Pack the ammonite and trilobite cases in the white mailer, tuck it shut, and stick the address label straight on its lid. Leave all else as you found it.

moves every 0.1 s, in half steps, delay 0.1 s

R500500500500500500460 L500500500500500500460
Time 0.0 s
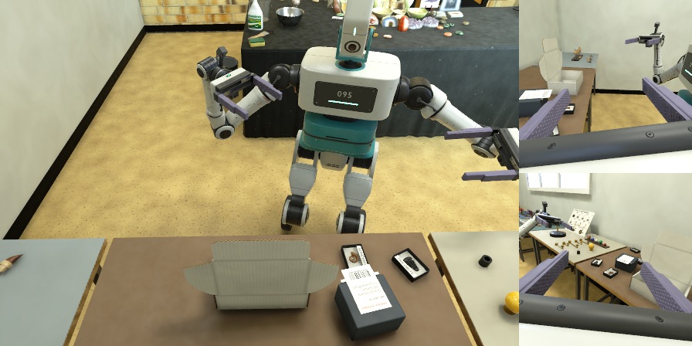C543 R502633464569510428427505431128e460699532 L628646422400508501500480598128e699685482

R498502498502502502460 L480506497502496498460
R494506494506504504460 L448516492504492494460
R488510491512506507460 L421524489506488490460
R485514487514508509464 L405528488507484488479
R483516487516510509500 L397532486507484486500
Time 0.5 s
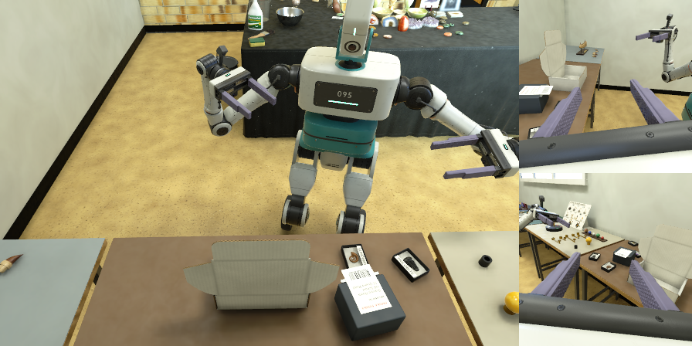C543 R500635463566518427425506434082e457696533 L615650420401513495492477597084e699685482

R483516487516510509500 L395532484507484486500
R483514485516510511500 L397530486507482486500
R483514485516510511500 L399532488507478486500e505450466
R483516487516510509500 L407532490509476484500e488462450
R483516487516510509500 L420530493511474482500e476474441
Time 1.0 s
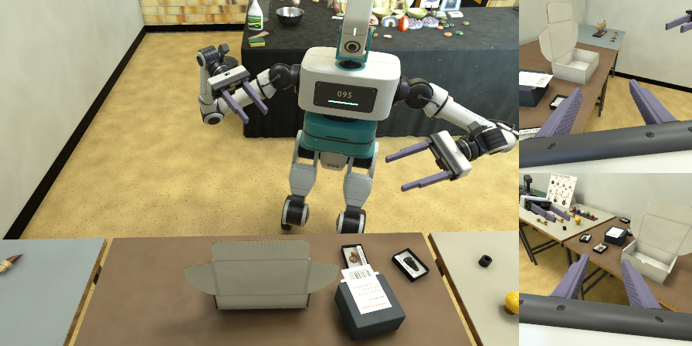C543 R496639459556536425418508443058e450685537 L587659416406529480472473592084e701674476

R483514487516510511500 L438524499511472480500
R482514489516510511500 L458520504513472477500
R482514489516510509500 L480514507513472477500
R483514487516510509500 L498510510513472477500
R483514487516510511500 L513508515513472477500
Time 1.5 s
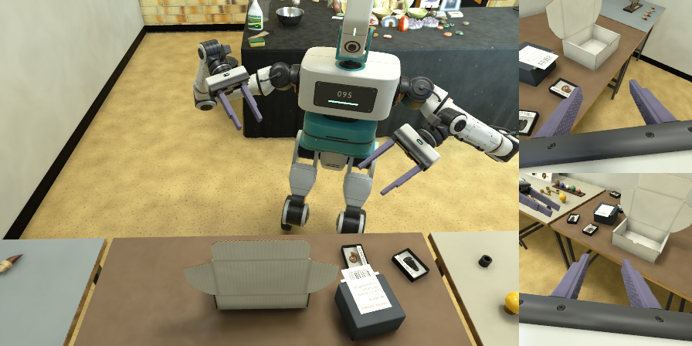C543 R491643455544553428413508452058e444671542 L575665417422550462444472578084e692670460

R484514489516510511500 L525506517513472477500
R482514489516510509500 L531504519513472477500
R482514489516510509500 L535502521511472478500
R482514489516510511500 L535502521513472477500e464452463
R482514489518510511500 L535504521513472477500e467446467
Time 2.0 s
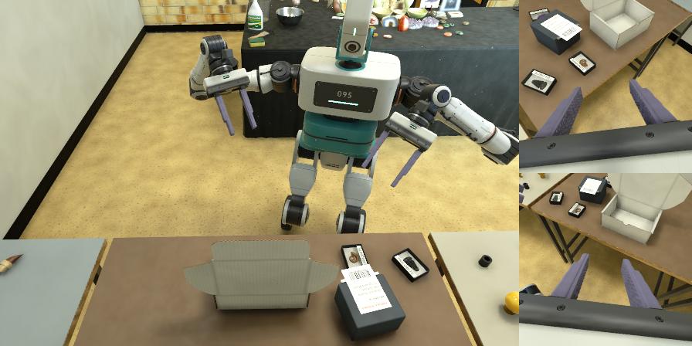C543 R486647452532568434408506462058e442659541 L583666422447569451420478556084e682663448

R484514489518510511500 L535502523513474477500e469438473
R484514489516510511500 L535502525513474477500
R484512489514510509500e505482468 L535502523513472477500e477426487
R484512491514508509500e503478478 L535502523513474477500e486416499
R486510495512506507500e503480482 L533498523513476479500e484428501
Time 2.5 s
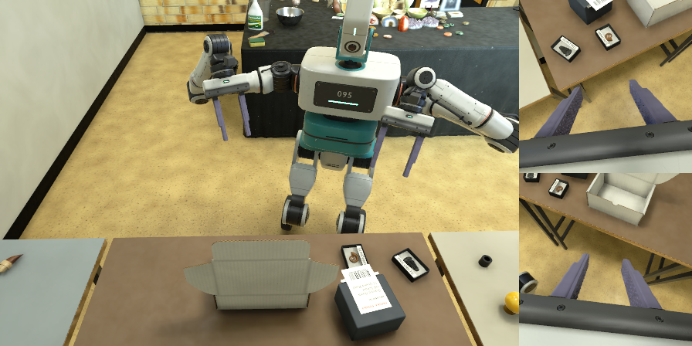C543 R481651449519581444404502472058e443655527 L592667428476583450405492531084e673645441

R490508494508506506500e503484486 L525500519509480484500e486446501
R494504496506504504500e502490492 L514500511506488490500e492466502
R498500498502502502500 L506500506
hold
L500500500
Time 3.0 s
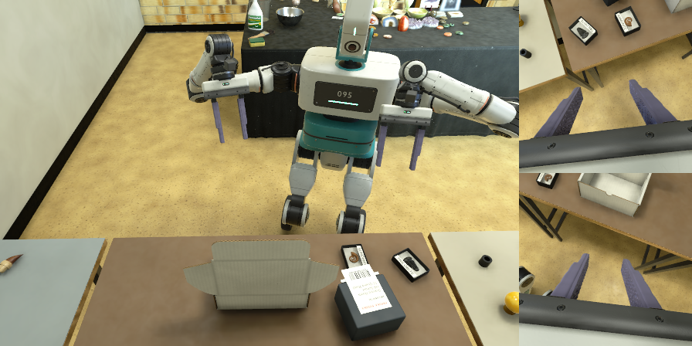C543 R479652448513585449403500475058e444651524 L597667432491588453402500519084e670633442

hold
B500500498
B500500490
B500500480
L498500500 B500500469
R500500502 B500500459
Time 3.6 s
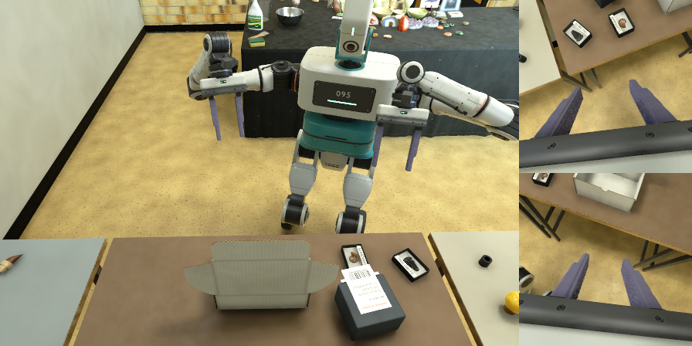C543 R476652452511585448402500479058e443652528 L593667431489588453403500523084e668633439

L498500500 B500500450
R498500502 B500500443
B500500436
B500500430
B500500426
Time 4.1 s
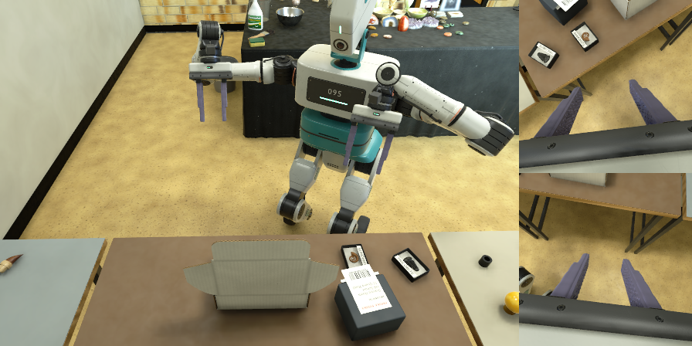C543 R460652477500585447400500501058e444652556 L570667431479588457410500544084e646633424

L498500500 B500500424
B500500422
B500500422
B500500424
B500500428
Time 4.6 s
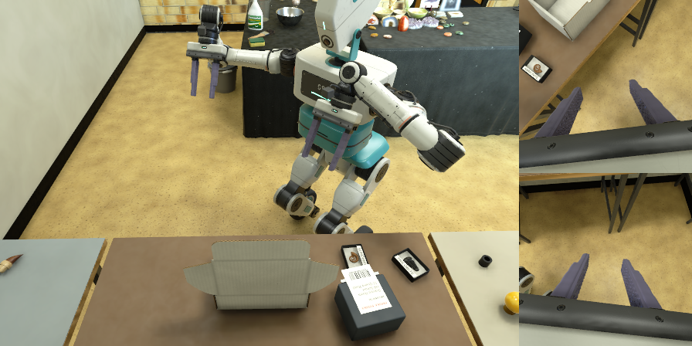C543 R447652515484585449405500530058e456652595 L538667439468588465427500568084e610633410

B500500432
B500500438
B500500445
B500500453
L502498498 B500500461
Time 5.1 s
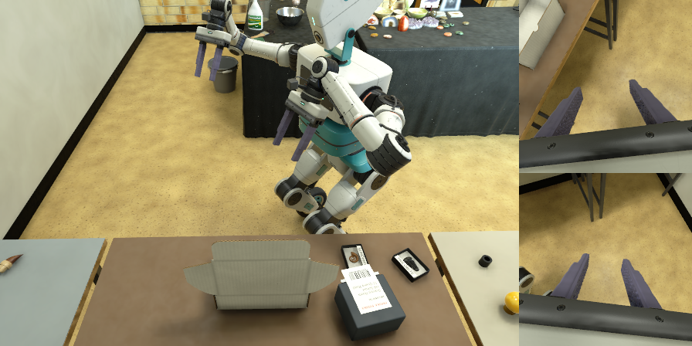C543 R446652548472585455415500552058e474652625 L516667452460588474445500584084e577633406

B500500471
R500500498 B500500482
R500500496 L502500498
B506500499
B518500501
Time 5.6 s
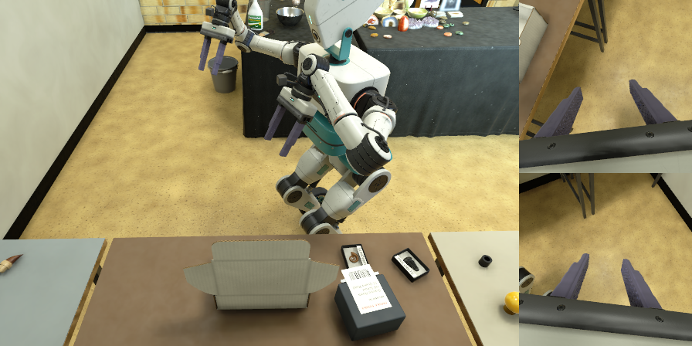C543 R447652558469585457419500559058e483652634 L510666457458588477452500588084e565633407

L496502500 B532500500
B544500500
B553500500
B558500500
B560500500
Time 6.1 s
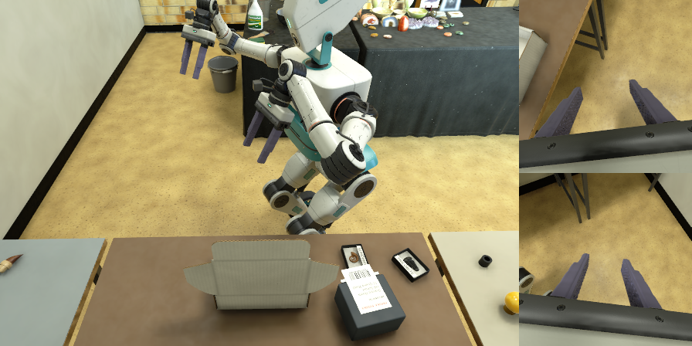C543 R427652549469585457419500559058e465652626 L490666448458588477452500588084e548633399

B559500500
B555500500
B547500500
B536500500
B524500500
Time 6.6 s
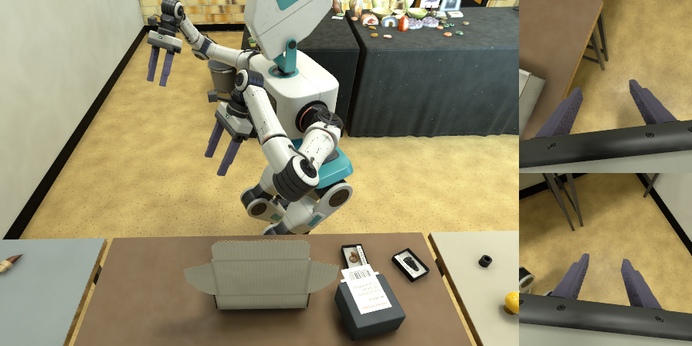C543 R399653536469585457419500558058e437652614 L462667436458588477452500588084e519633387

B511500500
B502500504
B500500511
B502500519
B504500528
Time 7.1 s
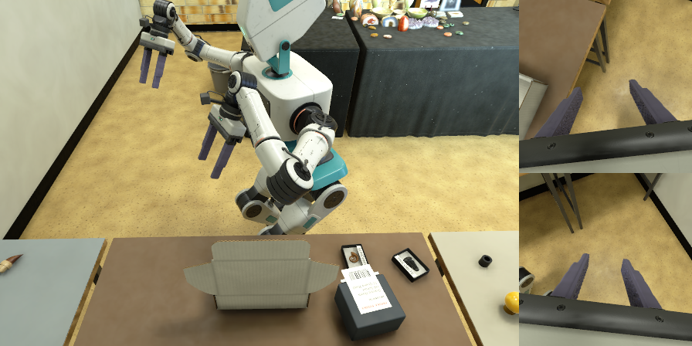C543 R395652532470585456418500557058e429652610 L460666433459588476450500587084e515633384

R500502498 L500500498500498500500 B506500536
L502500498 B507500544
B508500551
R500500498 B509501557
B510501563
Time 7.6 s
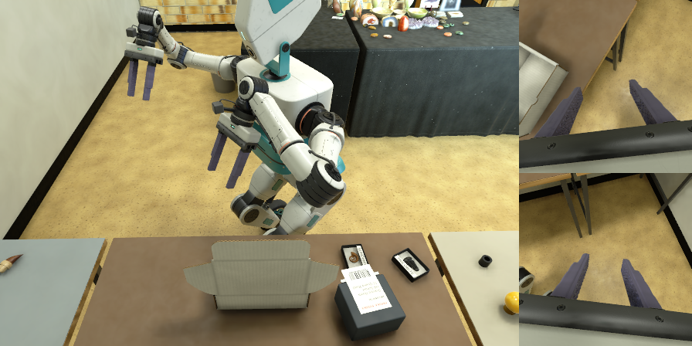C543 R391653508478585452409500542058e414652593 L471666421463588469436500577084e532633382

B511501568
L502500500 B511500572
B511500576
B511501579
R500500498 B512501580
